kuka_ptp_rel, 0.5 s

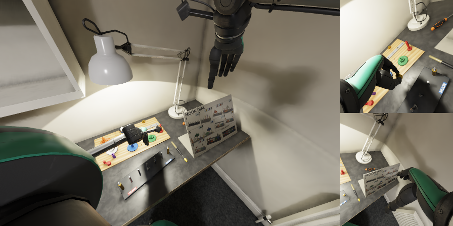R joints 119 9 -88 83 -100 89 -106, 488 85 524, 0 0 -100, 100 0 0, 96, tips 15 -12 123, 21 106 124, 4 106 125, -13 107 122, -28 104 102. L joints -20 51 0 127 13 -74 73, 382 353 145, 7 -9 -99, -77 -64 0, 3, tips 15 -34 124, 16 -59 125, 6 -45 62, -10 -43 56, -22 -41 51. Torso joints 342. Base. Camera 94 41 671, 69 38 -62, 47 -88 -2

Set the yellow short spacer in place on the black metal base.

R: PTP_REL {A1 -0.08, A2 -0.01, A3 -0.05, A4 0.00, A5 -0.04, A6 -0.06, A7 0.02}
L: PTP_REL {A1 -0.30, A2 -4.35, A3 -8.77, A4 4.34, A5 -10.24, A6 -4.10, A7 5.15}
L: GRIP(0.0)
